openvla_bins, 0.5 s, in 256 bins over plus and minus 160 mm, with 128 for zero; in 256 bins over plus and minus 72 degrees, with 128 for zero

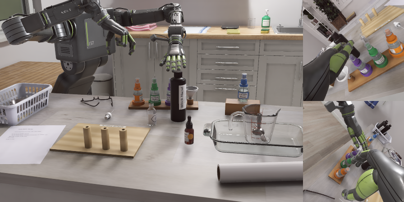R -130 -203 1464, 2 95 32, 100 -2 0, 70, tips 15 4 124, 24 90 125, 6 89 125, -10 40 66, -21 39 59. L 88 -112 1531, 1 100 8, 10 -8 99, 29, tips 56 -104 74, 27 -143 97, 4 -153 102, -17 -145 97, -40 -122 85. Base. Camera 512, -3 -95 -32

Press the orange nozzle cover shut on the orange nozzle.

128 128 128 128 128 128 186 128 128 128 128 128 128 128 128 128 128 128 128 128 128 128 187 112 142 123 127 129 77 128 128 128 128 128 128 128 128 128 128 128 128 128 128 128 128 128 128
